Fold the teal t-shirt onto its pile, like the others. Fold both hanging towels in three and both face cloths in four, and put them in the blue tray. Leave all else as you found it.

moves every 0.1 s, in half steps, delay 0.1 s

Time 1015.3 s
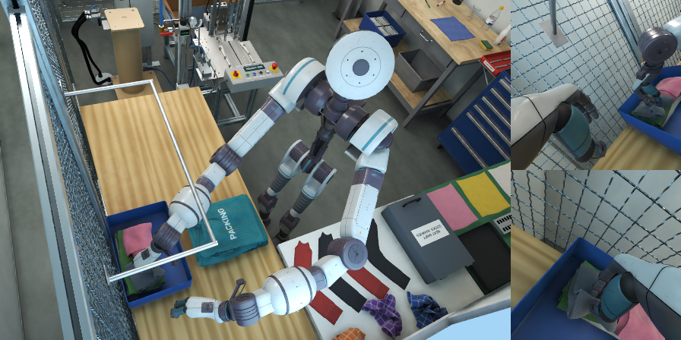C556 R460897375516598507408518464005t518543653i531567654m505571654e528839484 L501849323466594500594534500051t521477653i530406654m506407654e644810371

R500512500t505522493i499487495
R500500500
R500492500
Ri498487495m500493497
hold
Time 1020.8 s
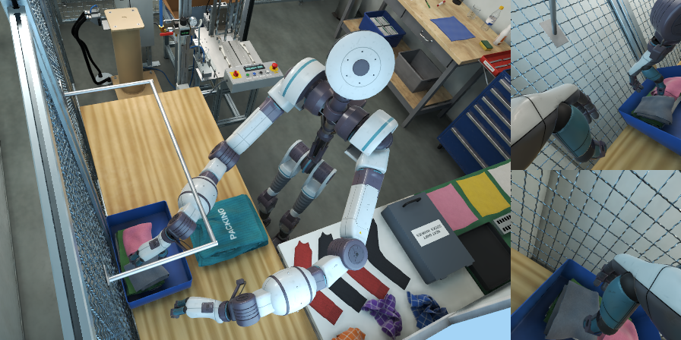C556 R459878376491600498410491458067t521514653i530602655m506602654e526848495 L501849323466594500594534500051t521477653i530406654m506407654e644810371

R482496520508466504500t500503500i500498500
R484496520506466504500t500509499i500494499m500496499
R484496518506466504500t500501500i500499500m500499500e468492538
R482500520506468504500t500498500m500499500
R480498520506468506500
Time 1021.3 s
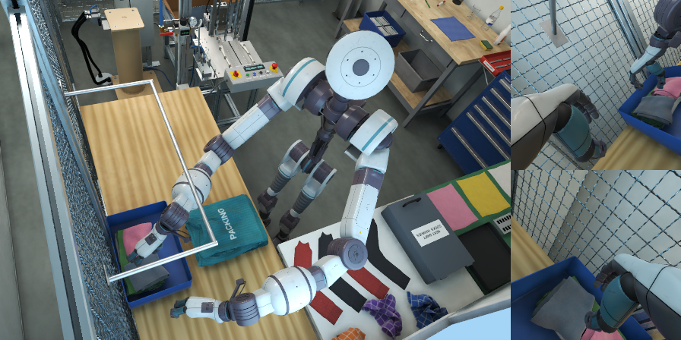C556 R455877381487599501426491433055t522522653i530597654m506599654e519848504 L501849323466594500594534500051t521477653i530406654m506407654e644810371

R482500522506466504500
R482500522506466504500
R480500522506468504500
R480500522506468504500
R480502524504466506500
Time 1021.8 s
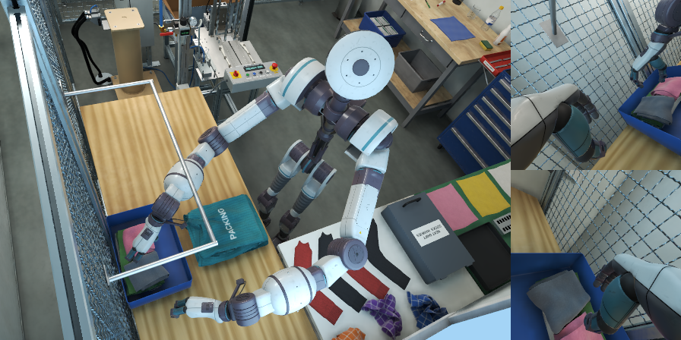C556 R450877386481598502450492414061t521517653i530599655m505599654e512845513 L501849323466594500594534500051t521477653i530406654m506407654e644810371

R480504524502466506500
R478508526502468508500
R478508526502468508500
R478512528502468508500
R478516528502466508500
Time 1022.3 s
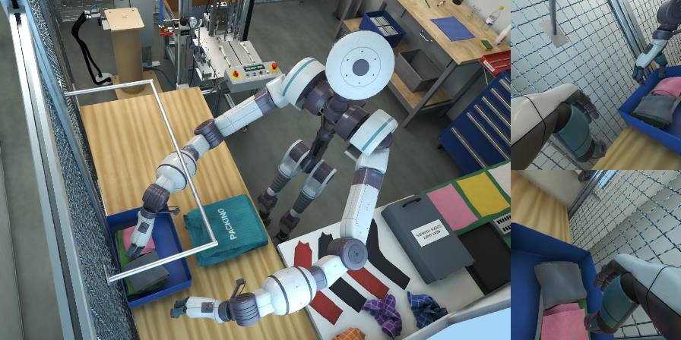C556 R444878392473596498479493403061t521517653i530599655m505599654e507843521 L501849323466594500594534500051t521477653i530406654m506407654e644810371

R478518528502466506500
R476520528502468506500
R476520528502468508500
R476522528502468508500
R476522528500468508500
